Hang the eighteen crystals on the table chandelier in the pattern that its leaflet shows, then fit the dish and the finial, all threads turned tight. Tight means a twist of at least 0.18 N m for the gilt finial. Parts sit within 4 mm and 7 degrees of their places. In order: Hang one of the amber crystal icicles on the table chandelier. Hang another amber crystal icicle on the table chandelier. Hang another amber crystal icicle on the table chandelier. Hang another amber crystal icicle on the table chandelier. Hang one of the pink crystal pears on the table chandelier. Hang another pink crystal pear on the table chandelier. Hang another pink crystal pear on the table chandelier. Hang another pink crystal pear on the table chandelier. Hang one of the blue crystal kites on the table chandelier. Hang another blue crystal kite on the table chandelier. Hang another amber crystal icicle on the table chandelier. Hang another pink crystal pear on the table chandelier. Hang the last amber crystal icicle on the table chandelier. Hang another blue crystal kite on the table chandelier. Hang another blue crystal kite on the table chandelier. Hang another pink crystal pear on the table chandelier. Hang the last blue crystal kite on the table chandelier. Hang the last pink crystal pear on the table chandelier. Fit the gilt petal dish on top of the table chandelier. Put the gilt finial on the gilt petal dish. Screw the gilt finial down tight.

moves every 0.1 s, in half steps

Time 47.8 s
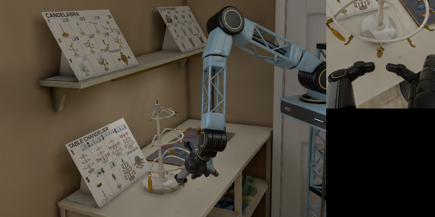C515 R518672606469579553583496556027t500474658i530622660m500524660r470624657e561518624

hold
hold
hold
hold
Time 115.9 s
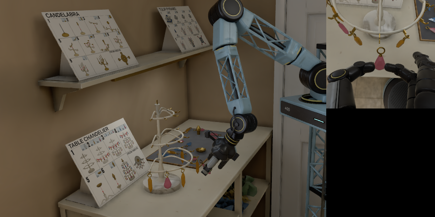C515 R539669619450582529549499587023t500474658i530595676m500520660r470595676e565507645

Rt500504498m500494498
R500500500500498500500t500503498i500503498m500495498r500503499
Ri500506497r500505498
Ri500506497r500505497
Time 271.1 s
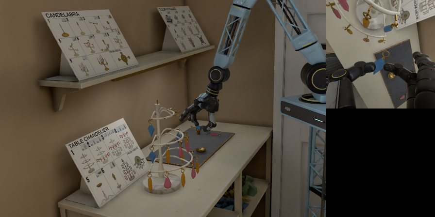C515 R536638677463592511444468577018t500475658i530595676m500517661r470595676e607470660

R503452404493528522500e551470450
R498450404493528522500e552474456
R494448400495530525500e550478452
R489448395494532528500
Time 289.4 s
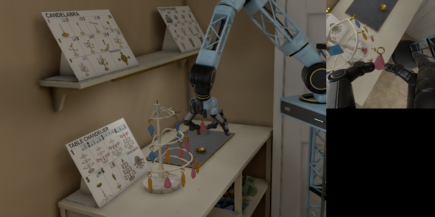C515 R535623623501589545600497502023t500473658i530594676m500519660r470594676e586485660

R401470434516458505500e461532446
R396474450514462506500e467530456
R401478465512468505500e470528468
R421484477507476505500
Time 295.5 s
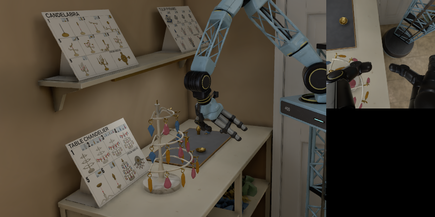C515 R553633640530590532575499434042t500466658i530625657m500531660r470625657e588484669

R559526585488558508500
R554526585491558509500e551480569
R548526586491558509500
R543526588492558511500
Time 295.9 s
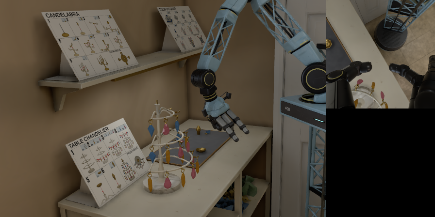C515 R564639657534593513542497409042t500466658i530625657m500531660r470625657e598480683

R539526590495558512500
R537524591497556513500
R531524592497556513500
R527524594499558512500
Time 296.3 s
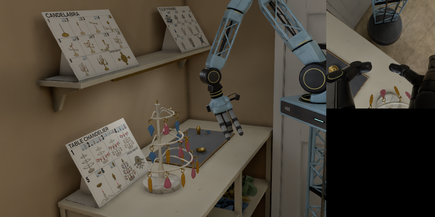C515 R572644675527596497502496400042t500466658i530625657m500531660r470625657e608477693

R524524596501558511500
R520524597502558513500
R517524599505556513500
R513524601506556512500
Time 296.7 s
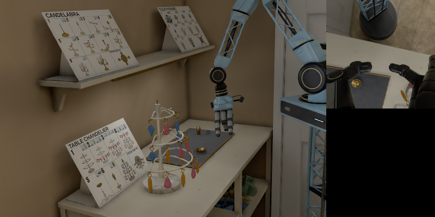C515 R576649695516598488462495408042t500466658i530625657m500531660r470625657e616478703

R508524599506558512500
R506524600507558510500
R503524604509558509500
R499524604511556508500
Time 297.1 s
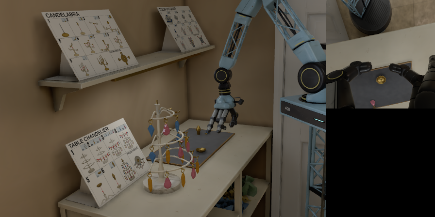C515 R577654716504599489428495431042t500466658i530625657m500531660r470625657e620480711

R496524603511556508500
R493524605511556508500
R489526607513556507500
R487526607513556504500
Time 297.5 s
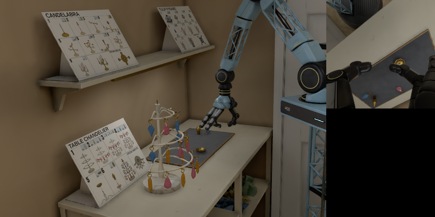C515 R576659738496600495406494465042t500466658i530625657m500531660r470625657e619485717

R485528607513556503500
R482528606513554503500
R480530607513554500500
R478530607513554500500
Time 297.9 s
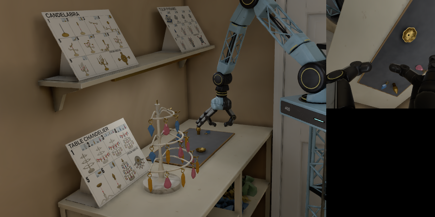C515 R573665761494600505400494504042t500466658i530625657m500531660r470625657e611492721

R477532608514554497500
R476534611514554497500
R472538608513552495500
R474540608511552495500
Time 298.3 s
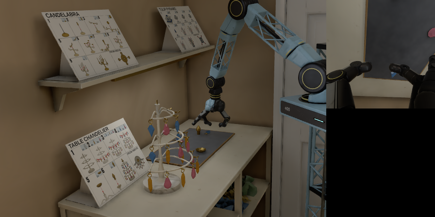C515 R569672784500599514409494541042t500466658i530625657m500531660r470625657e597504723

R475542609511550495500
R475544609511550495500
R476544602511546495500
R477542592510540493500
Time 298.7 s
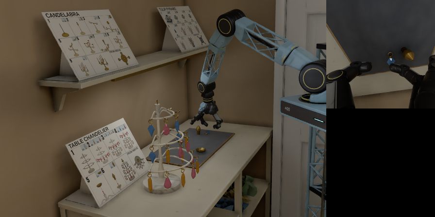C515 R565681806510598518429494571042t500466658i530625657m500531660r470625657e584523726

R484534571506530495500
R487524549505520497500
R492514529504512498500
R494508514504506498500
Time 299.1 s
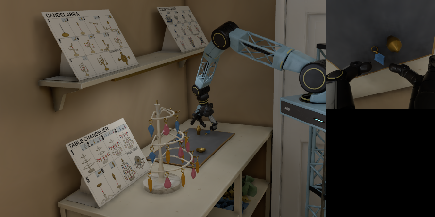C515 R563686818516597518442494582042t500466658i530625657m500531660r470625657e579537728

R498504505
R499502503
R500500500501500502500
hold
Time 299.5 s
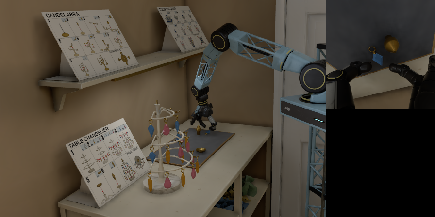C515 R562687819516597519443493582042t500466658i530625657m500531660r470625657e578538728

Rt500501500
R502504495m500499500
R502512490500498500500
R501518488
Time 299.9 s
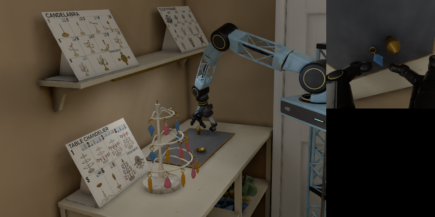C515 R562688818516597519443493582041t500467657i530625657m500531660r470625657e578538728

R502522490
R502522495
R501520497
R500514500
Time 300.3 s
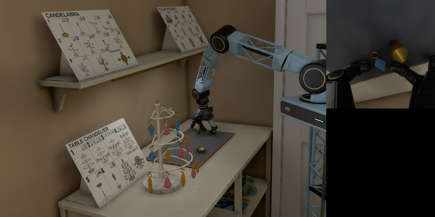C515 R563692817516597519443493582041t500467657i530625657m500531660r470625657e577541729

R500510500
hold
R500504500t500500501
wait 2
Rt500503501m500497500
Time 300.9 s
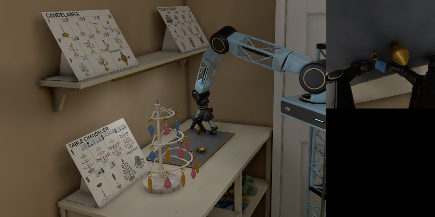C515 R563693817516597519443494582040t500467657i530625657m500531660r470625657e577542729

Rt500505501m500495500
hold
Rm500495500
Rt500503500m500495500
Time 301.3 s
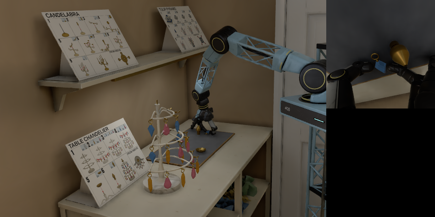C515 R563693817516597519443494582031t500471657i530625657m500525660r470625657e577542729

Rm500495500
Rt500503500m500495500
Rt500503501m500495500
Rt500503501m500495500
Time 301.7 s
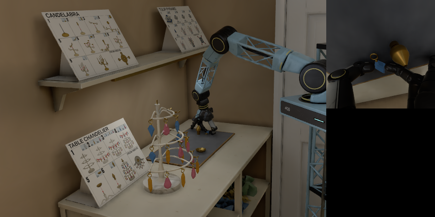C515 R563693817516597519443493582023t500474657i530625657m500520660r470625657e577542729

Rt500500501m500500501
Rt500501499i500499501m500497498r500499501
Ri500494505m500496497r500494505
Rt500503499i500493506m500494497r500493506
Ri500492506r500492506
Ri500493505m500496499r500492506
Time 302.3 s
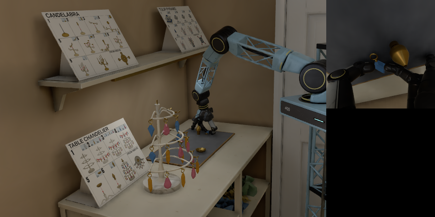C515 R563693817516597519443493582021t500474657i530619662m500518659r470618662e577542729

Ri500493505r500493505
hold
hold
R502496499
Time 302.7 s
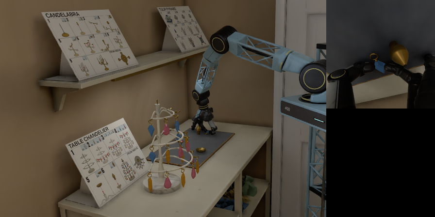C515 R562693817515597520443493582021t500474657i530616664m500518659r470612667e577541729

R502486499i500495504r500499501
R502468499
R500452496496502502500t500504499i500495503m500495498r500497502
R501438484490508507500t500503499i500494504m500496499r500494504
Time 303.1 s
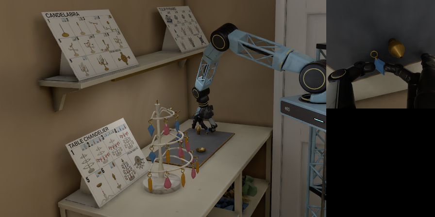C515 R563688817515597519443493582019t500475657i530611668m500517659r470611668e578537728

R502432468483516511500i500494504
R497424445479520515500t500504499i500492504m500495498r500493504
R491420426475520517500i500493504m500494497r500494503
R484420407474518520500t500505498i500494503m500493497r500494503
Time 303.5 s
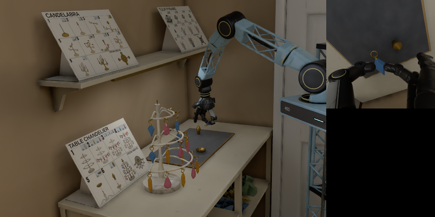C515 R562673806507600505454499589019t500476658i530602673m500517660r470603672e588521728

R481424400472514521500i500494503m500492496r500494503
R475430394474512520500t500506497m500491496r500494503
R472434393473510518500i500496502r500495502
R466438389475508517500t500507497m500490496
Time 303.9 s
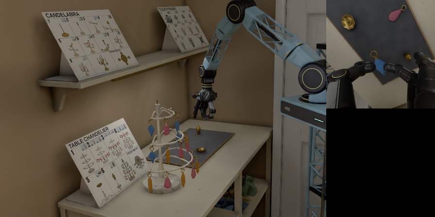C515 R557659785493599488461508592018t500476658i530597675m500517660r470597675e599505724

R464442390476508519500i500498501r500498501
R462446389478506518500
R461448388478504518500
R458450387480504517500
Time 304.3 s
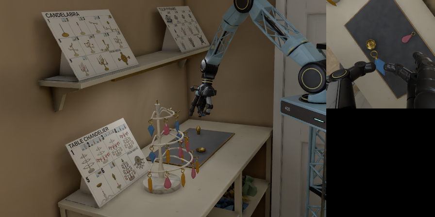C515 R549648762480595475464516592018t500476658i530595676m500517660r470595676e607494719

R455452386480502517500
R452454388480502517500
R450458389482500518500
R450460389482500518500
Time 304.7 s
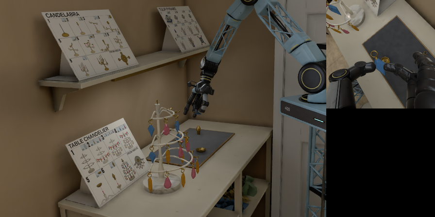C515 R539638739469588465462523590018t500476658i530595676m500517661r470595676e612486714

R449460387482498518500
R449460387483498515500
R447460388484498517500
R447460386484496517500
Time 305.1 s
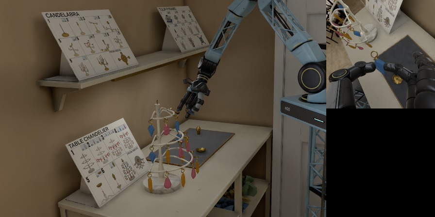C515 R529630716460580455458528587018t500476658i530595676m500517661r470595676e615482710

R447460388484496517500
R446460389484496517500
R448460389486496516500
R455458393486496516500
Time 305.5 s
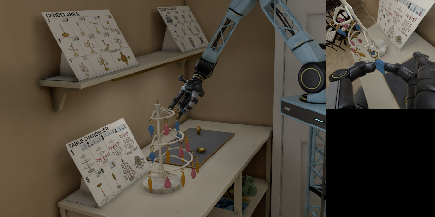C515 R518622694453571447453531583018t500476658i530595676m500517661r470595676e615480707

R459460402488496515500
R470468423488496513500
R479474446492498511500
R488484468495498507500
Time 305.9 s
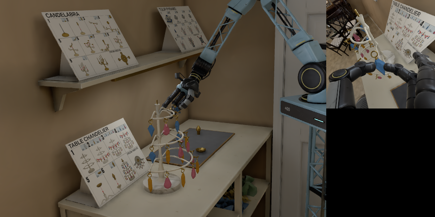C515 R511615677449563441448532579018t500476658i530595676m500517661r470595676e615480706

R495490480t500505498m500493497r500499500
Rt500503499i500501499m500495498r500501499
R498498496498500501500i500504498r500504498
Ri500505497r500506497
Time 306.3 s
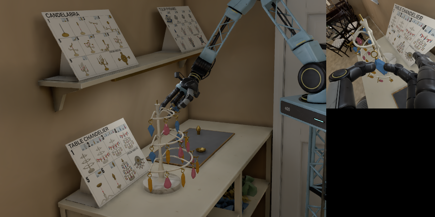C515 R510614675449561440447532578018t500476658i530596676m500517661r470595676e615480706

Rt500503498i500506497r500506497
hold
R496504493
R493508486500502500500
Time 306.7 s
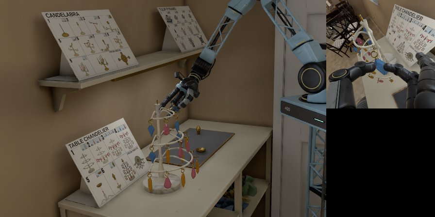C515 R510614674448561440447533578018t500476658i530601673m500517661r470601673e615480706

R490512485
R493512486
R495510489498502501500
R495508491
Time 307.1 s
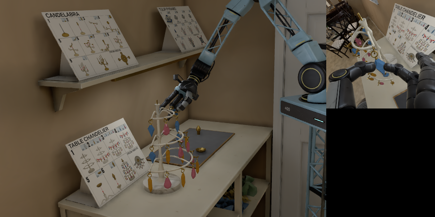C515 R508616671448561440448533579018t500476658i530601673m500517661r470601673e613481707

R495508494
R497510495
R498510496497502499500
R498510496
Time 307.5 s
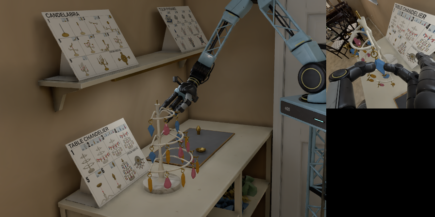C515 R507618670447560440448534579018t500476658i530601673m500517661r470601673e611483708

R498506496
R497504495
hold
hold
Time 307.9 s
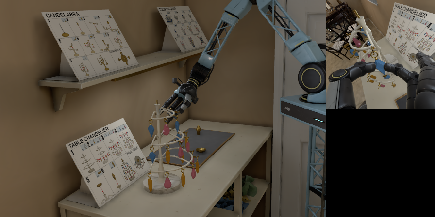C515 R507619669447560440449534579018t500476658i530601673m500517661r470601673e611484709

hold
Rt500502499m500497499r500501500
Rt500501500m500499500r500499500
Rt500499500m500501500r500499500
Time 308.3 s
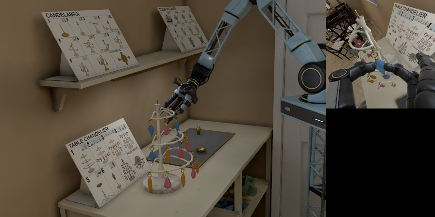C515 R507619669447560440449534579019t500476658i530601673m500518661r470601673e611484709

Rr500499500
Rt500498500m500502500
Rt500498500
Rt500495500i500502499m500505500r500502499
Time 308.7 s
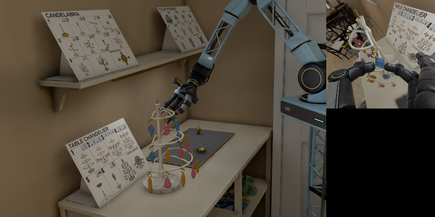C515 R507619669447560440449534579022t500474658i530601673m500519661r470600673e611484709

Rt500492500i500512493m500510499r500513493
Rt500492500i500515491m500511499r500517490
Ri500515490
Rt500498500i500513490r500512491
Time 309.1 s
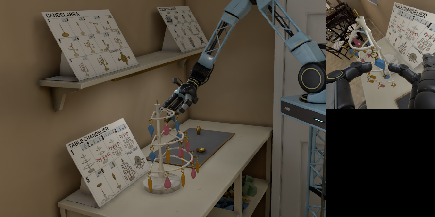C515 R507619669447560440449534579040t500467658i530616664m500530660r470616664e611484709

Ri500509493m500501500r500509493
Ri500506495
Ri500503497r500504497
Ri500501499
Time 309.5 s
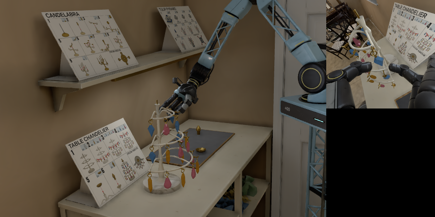C515 R507619669447560440449534579041t500467658i530623658m500531660r470625657e611484709

hold
hold
hold
hold
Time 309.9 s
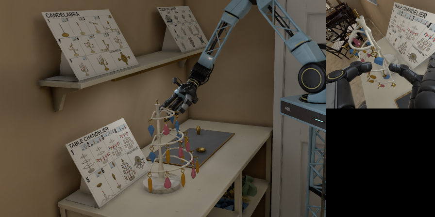C515 R507619669447560440449534579041t500467658i530625657m500531660r470624657e611484709

hold
hold
hold
hold
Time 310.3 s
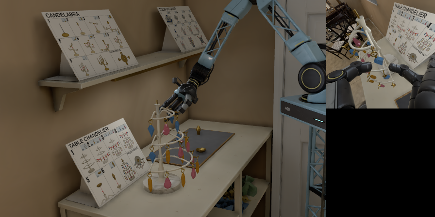C515 R507619669447560440449534579041t500467658i530625657m500531660r470624658e611484709

hold
hold
hold
hold
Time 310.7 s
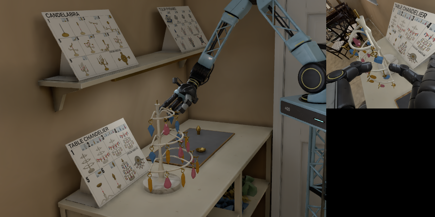C515 R507619669447560440449534579041t500467658i530625657m500531660r470624658e611484709

hold
hold
hold
hold
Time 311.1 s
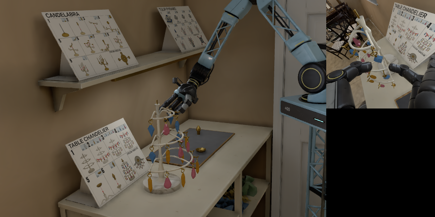C515 R507619669447560440449534579041t500467658i530625657m500531660r470624658e611484709

hold
hold
hold
R505494504t500499500m500501500
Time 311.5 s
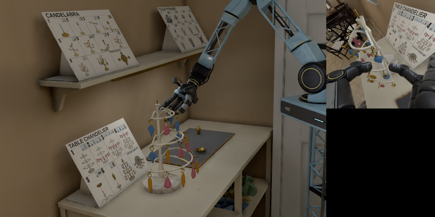C515 R507619669447560440449534579041t500467658i530625657m500531660r470624658e611484709

R510490511
R517488525503504496500
R520494539504510494500
R519512555507516487500
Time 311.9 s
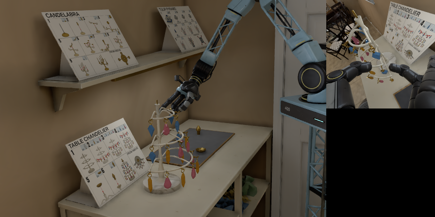C515 R510618676446562443454534582042t500466658i530625657m500531660r470624658e614481707

R517532568510520484500
R515552582512524480500
R515562591515528477500
R516568597514528475500
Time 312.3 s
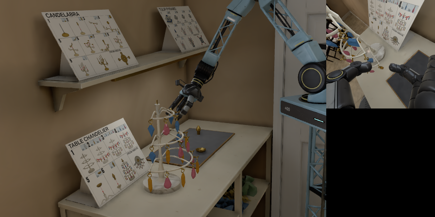C515 R514629693447574459474532591042t500466658i530625657m500531660r470624658e613481706

R514570598514528475500
R514572598514526475500
R511572597516526474500
R511572597515526472500
